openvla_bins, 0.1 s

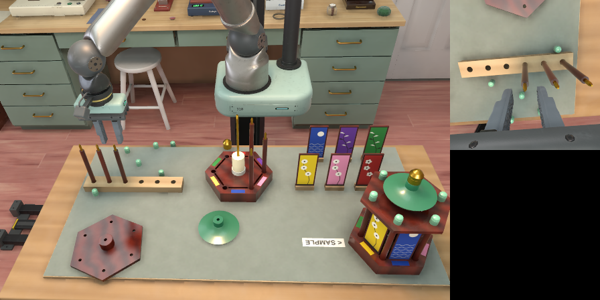R -284 -30 982, 4 74 67, -100 0 6, 30. Camera 820, -4 -74 -67

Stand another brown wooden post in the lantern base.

128 130 130 128 128 128 70
